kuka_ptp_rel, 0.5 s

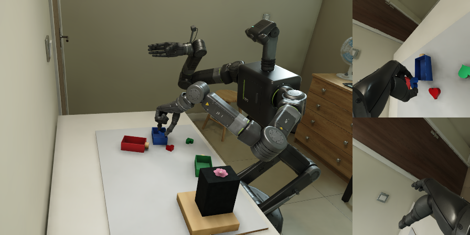R joints 65 43 -16 136 21 -96 136, 523 -254 1168, 87 49 -1, 48 -86 -14, 96, tips 15 -12 123, 21 106 124, 4 106 125, -13 107 122, -28 104 102. L joints 86 39 -55 91 76 -74 -29, 613 157 942, 34 14 -93, -37 93 1, 14, tips 15 -26 124, 15 -67 125, 6 -44 68, -10 -41 61, -22 -40 55. Torso joints 182. Base. Camera 954 1085 1484, -35 -83 -44, -93 34 10

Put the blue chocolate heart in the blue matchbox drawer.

R: PTP_REL {A1 0.01, A2 0.03, A3 0.05, A4 0.07, A5 0.05, A6 -0.05, A7 0.01}
L: PTP_REL {A1 -0.11, A2 -5.97, A3 -0.94, A4 -5.69, A5 3.49, A6 -0.82, A7 -2.61}
L: GRIP(0.1)
